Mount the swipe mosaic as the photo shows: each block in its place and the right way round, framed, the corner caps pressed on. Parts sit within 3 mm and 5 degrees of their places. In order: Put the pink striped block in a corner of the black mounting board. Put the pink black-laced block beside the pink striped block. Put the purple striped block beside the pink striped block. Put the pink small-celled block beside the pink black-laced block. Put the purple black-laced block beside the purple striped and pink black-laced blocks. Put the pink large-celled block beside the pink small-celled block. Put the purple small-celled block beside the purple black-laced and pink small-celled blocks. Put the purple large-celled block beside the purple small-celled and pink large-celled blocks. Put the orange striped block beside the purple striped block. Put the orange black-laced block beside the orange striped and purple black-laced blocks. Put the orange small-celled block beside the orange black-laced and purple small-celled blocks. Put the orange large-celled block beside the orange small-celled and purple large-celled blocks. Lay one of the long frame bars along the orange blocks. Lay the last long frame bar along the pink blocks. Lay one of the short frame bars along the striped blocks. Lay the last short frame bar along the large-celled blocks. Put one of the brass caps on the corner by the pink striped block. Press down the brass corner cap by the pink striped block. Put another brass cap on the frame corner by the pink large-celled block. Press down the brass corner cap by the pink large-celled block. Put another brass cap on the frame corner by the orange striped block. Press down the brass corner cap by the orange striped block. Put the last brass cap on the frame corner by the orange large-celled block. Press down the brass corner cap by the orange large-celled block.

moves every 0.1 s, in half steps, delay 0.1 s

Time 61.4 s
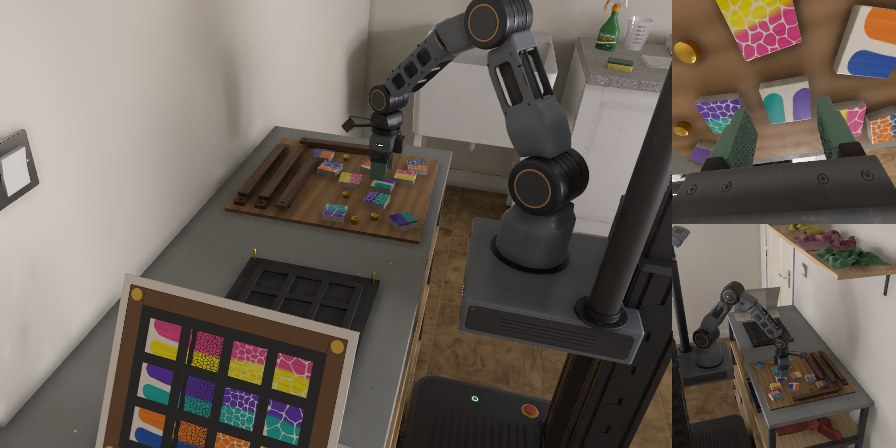C533 R535671580499600500531500595062e577564532

hold
hold
hold
hold
R498520500
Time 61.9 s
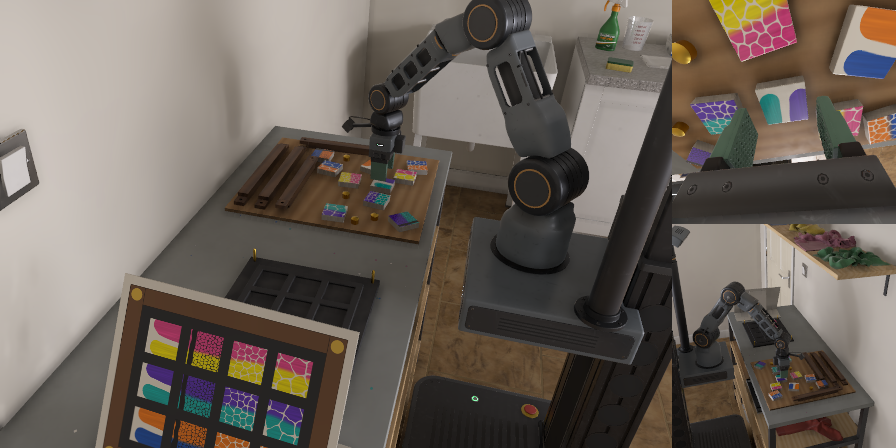C533 R535671580500600500531500595062e577565533

R498538500
R498540500
R500526500500500502460
R500514500500500502460
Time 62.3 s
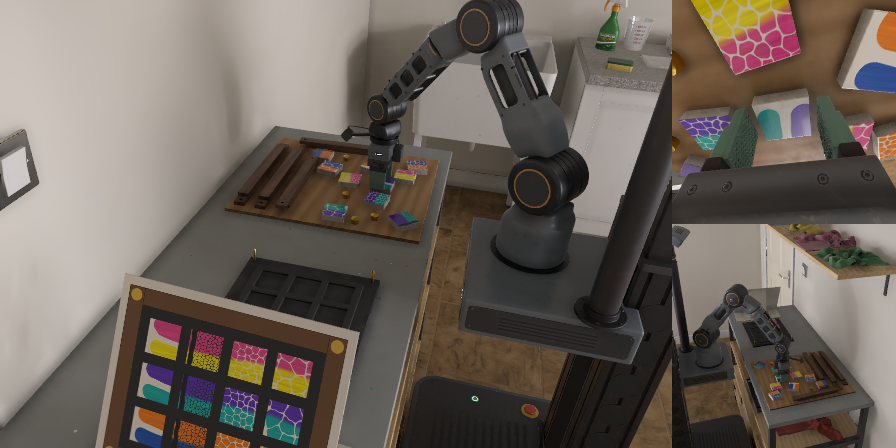C533 R535677580500600500531500595062e575567535

R500506500500500500460
R500504500
hold
R500500500500500500460
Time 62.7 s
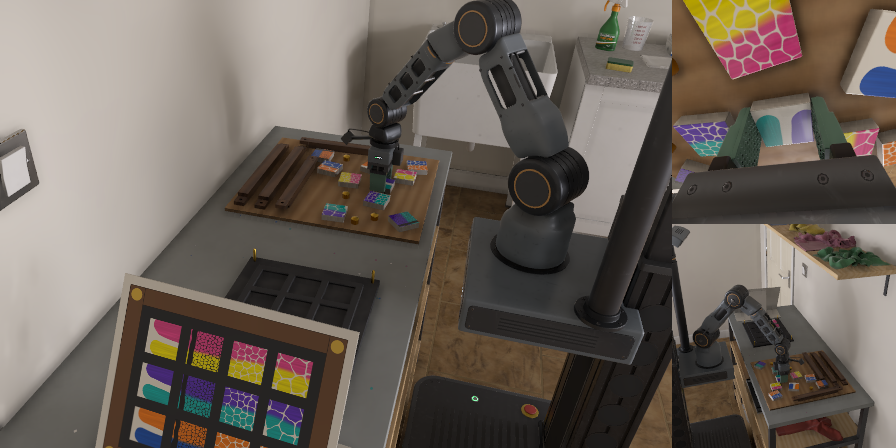C533 R535679580500600500531500595052e574568536

R500500500500500500490
R500500500500500500490
R500500500500500500490
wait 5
R500478500
R499458496
R489456472500496500500
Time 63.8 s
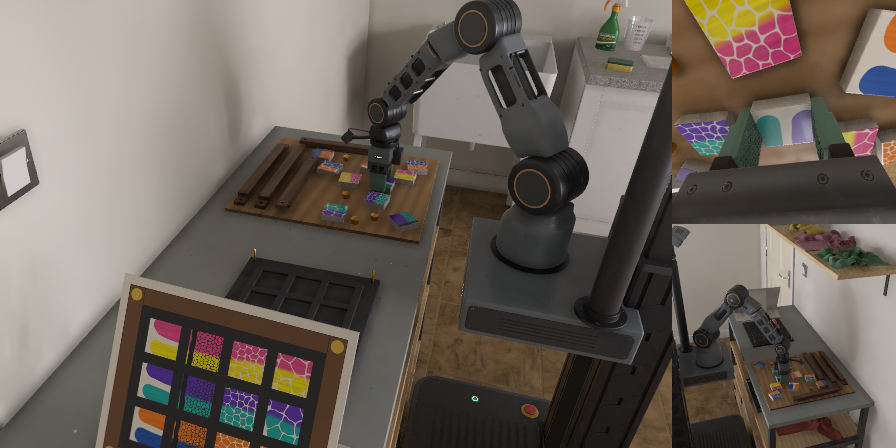C533 R535677580500600500531500595051e575567536

R481468445500492500500
R470476419500486500500
R466482405500478500500
R463486398500470500500
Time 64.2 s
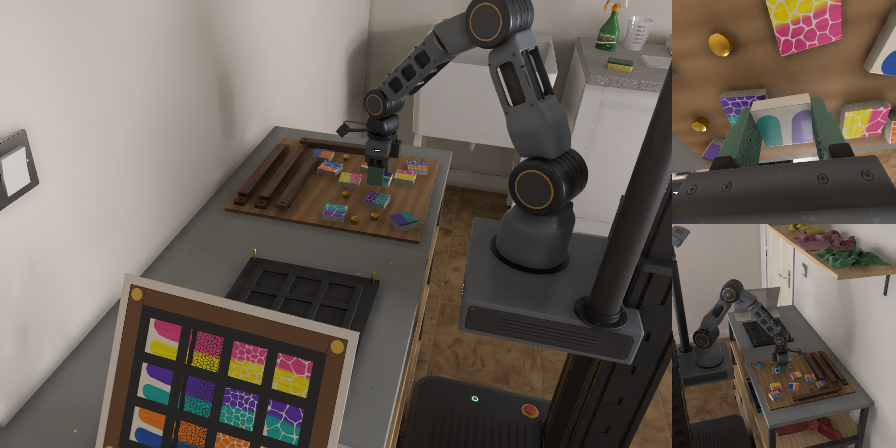C533 R531670570499600501525499597051e577562527

R461488398500466500500
R461492398498466500500
R463494398498466500500
R463494398498464502500
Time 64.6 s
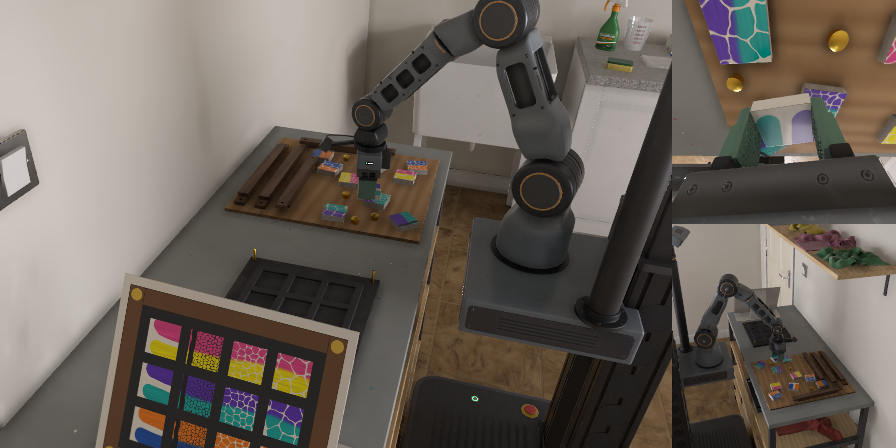C533 R523667547500600501502499600051e576559517

R463496396498464502500
R461496396500464500500
R461498398500464500500
R459498396498464500500
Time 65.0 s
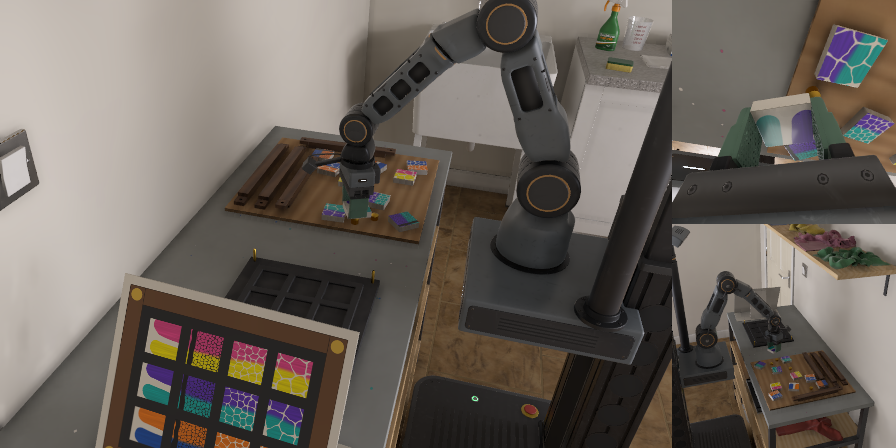C533 R515666525499600501475499597051e575558508

R461500398498466500500
R461500398498466500500
R461502396498464502500
R461502396500464502500
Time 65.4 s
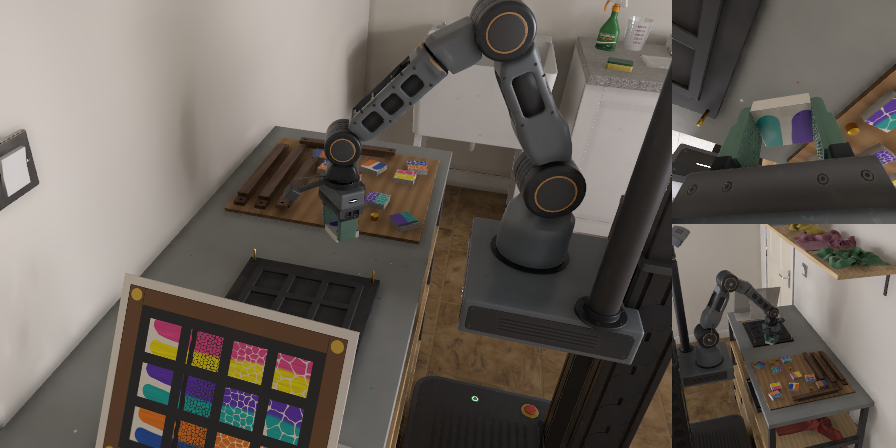C533 R506666502500600500451500587051e570560501

R461502396500464500500
R461504398498464500500
R461504398498464500500
R461504396500464500500
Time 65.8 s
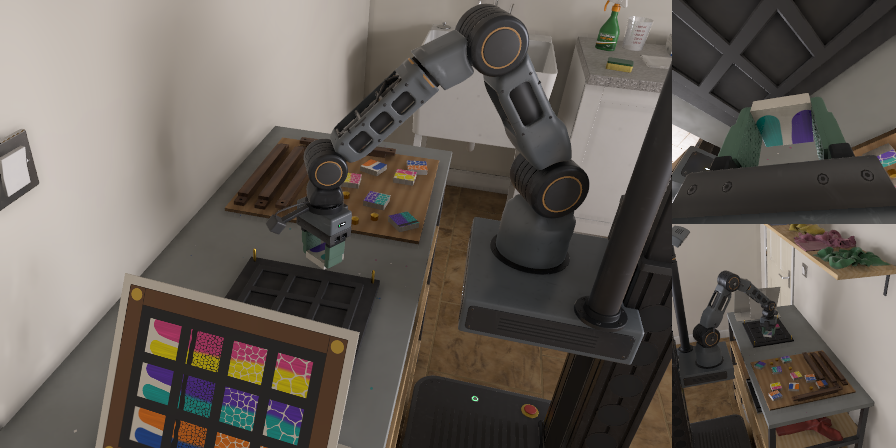C533 R498666480499600500429499571051e564564492

R461506396500464500500
R461508398498466500500
R463510398498466502500
R461510396498466502500
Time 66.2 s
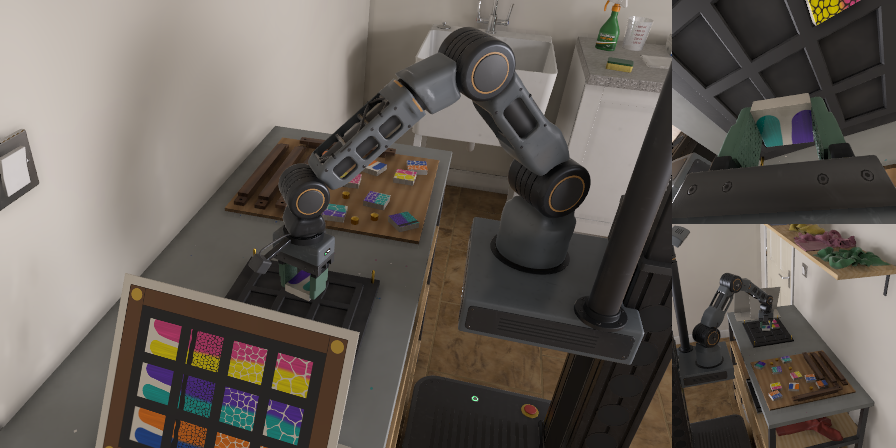C533 R490667457500600500413500550051e557572482

R463512398500468500500
R464514407500474500500
R467516415498482500500
R474516434
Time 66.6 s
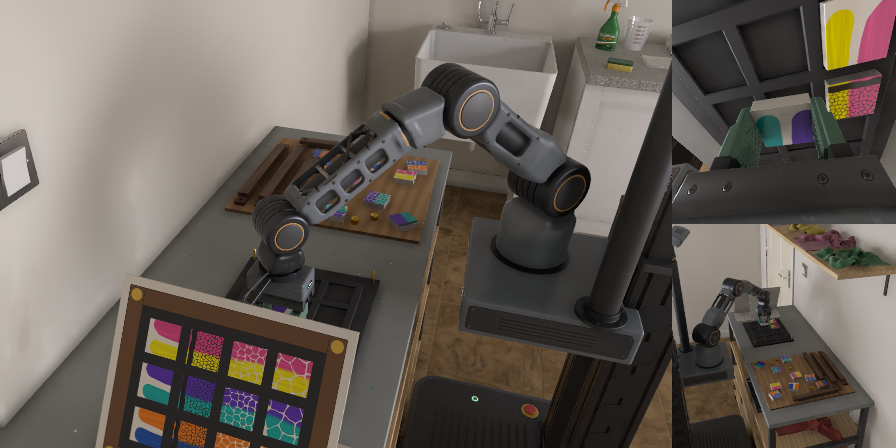C533 R483670435500600500404500528051e550583471

R484516456500496502500
R491508479
R497502494
hold
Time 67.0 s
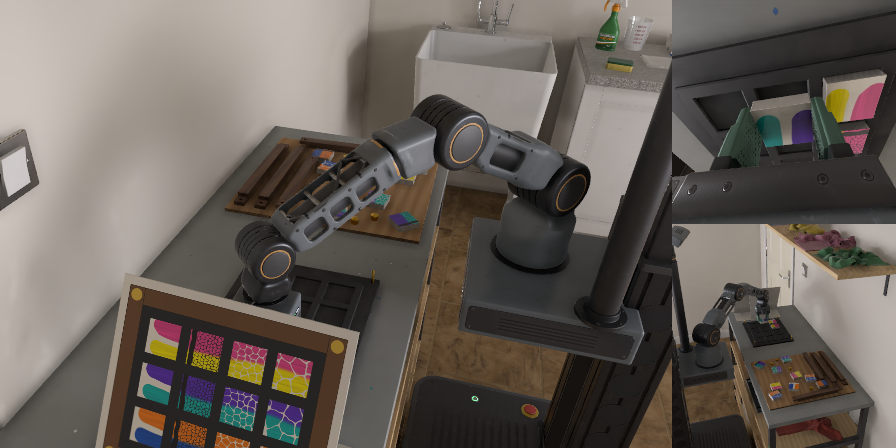C533 R479673424499600500403499524051e547592465

hold
R500514500
R500526500
R500526500
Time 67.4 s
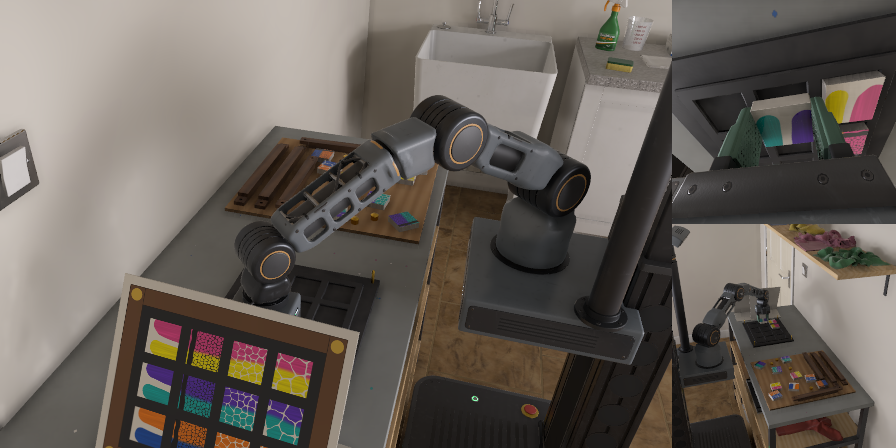C533 R479674425499600500403499524051e547593465

R500518500500500500510
R500510502500500500507
hold
hold
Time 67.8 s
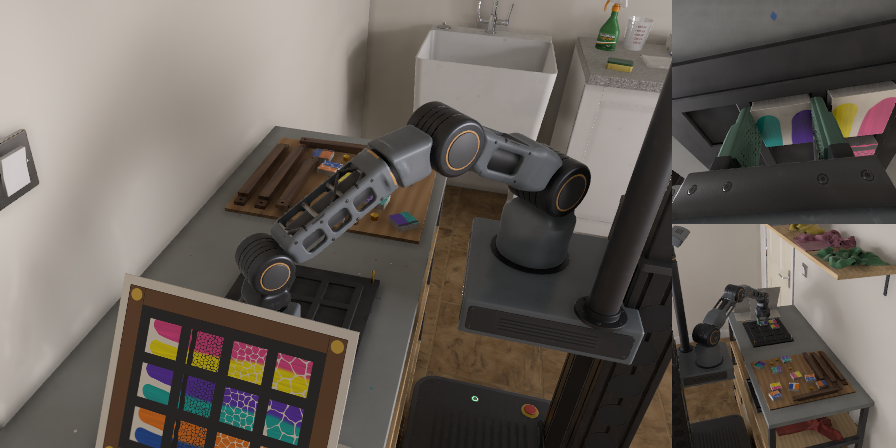C533 R479678424499600500403499524053e546595464

R500500500
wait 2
R500484500
R501470504500502500504
R507462527
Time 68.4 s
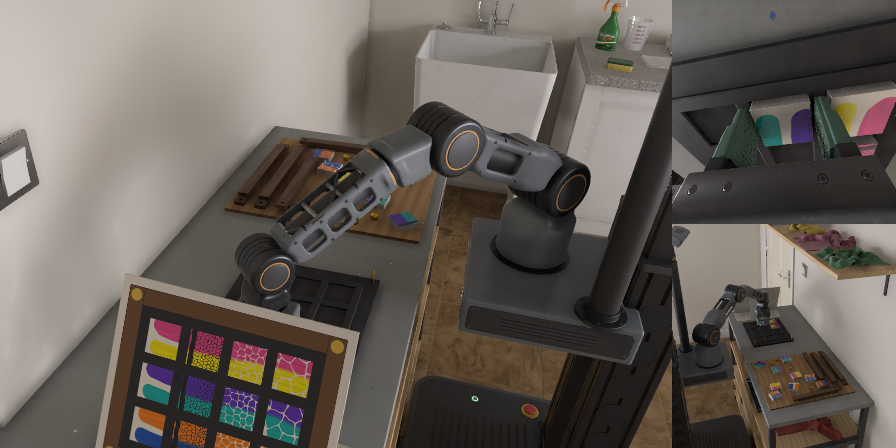C533 R478677425499600500403499524058e546594464

R513462554500506500500
R520468581500514500500
R524476596500520500500
R525480602500526498500
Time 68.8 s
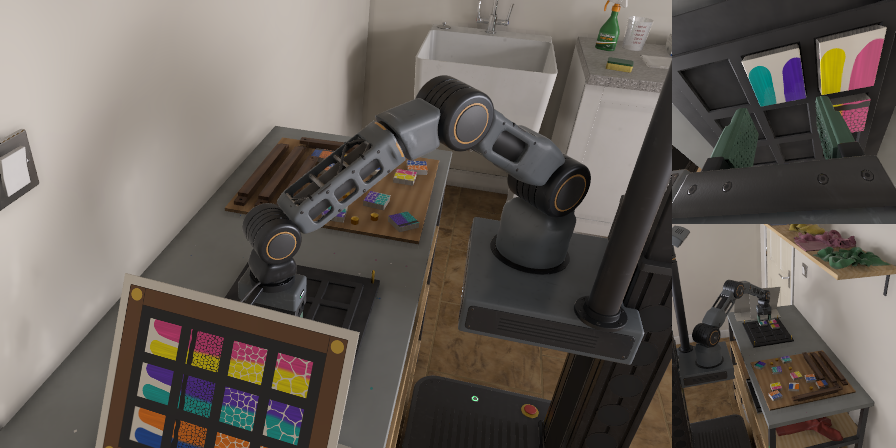C533 R481669435499600500404499529062e550584471

R525484606500530498500
R525488606500532500500
R524490608500534500500
R525492606500534500500
